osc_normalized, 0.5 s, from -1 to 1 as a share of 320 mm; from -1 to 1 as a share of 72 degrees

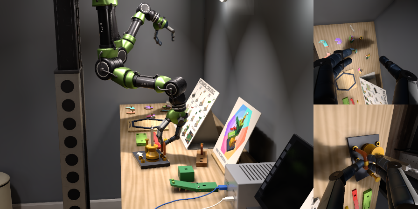R 309 -435 97, -50 -10 -86, -85 -15 51, 6, tips 0 -12 145, 12 11 147, -12 12 147. L 422 458 445, 33 23 -91, 93 -26 27, 63, tips 0 41 145, 12 -40 146, -12 -40 146. Base. Camera 133 -2126 650, 8 97 -23, 100 -9 -1

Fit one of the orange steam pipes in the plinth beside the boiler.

[0.003, -0.004, -0.025, -0.003, -0.005, 0.000, 1.00, 0.000, 0.000, 0.000, 0.000, 0.000, 0.000, 0.000, 0.000, 0.000, 0.000, 0.000, 0.000, 0.000, 0.000, 0.000, -0.02, 0.000, 0.000, 0.000, 0.000, 0.000, 0.000, 0.000, 0.000, 0.000, 0.000, 0.000, 0.000]
